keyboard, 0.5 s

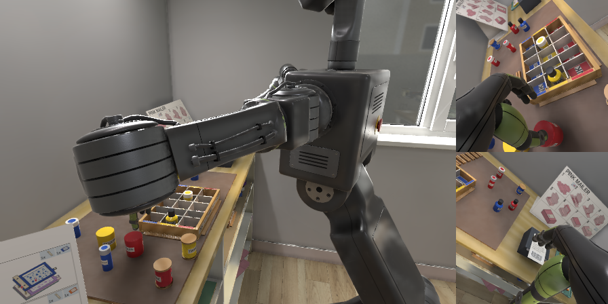R 141 251 1125, 1 100 0, -97 1 23, 96, tips 15 -12 123, 21 106 124, 4 106 125, -13 107 122, -28 104 102. L -230 395 609, 1 100 0, -5 0 -100, 54, tips 15 -12 125, 24 -81 125, 6 -81 125, -10 -40 66, -21 -39 59. Base. Camera 1301, 0 33 94, 100 0 0

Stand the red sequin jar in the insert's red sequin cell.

L> a15 f19 s18 x1
